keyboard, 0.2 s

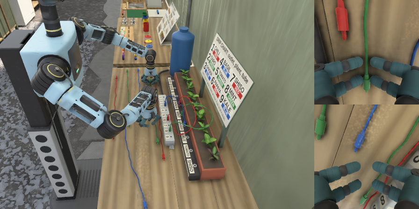R -18 898 916, -1 100 1, 84 0 54, 17, tips 19 -17 109, 19 17 109, -19 17 109, -19 -17 109. L -18 933 1365, 0 100 -2, -100 0 -9, 10, tips 19 13 109, 19 -14 109, -19 -13 109, -19 14 109. Base. Camera 926, 2 63 77, 100 -3 0

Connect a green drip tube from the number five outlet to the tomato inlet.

L> f1 x8 thumb 0 -4 0 index 0 3 0
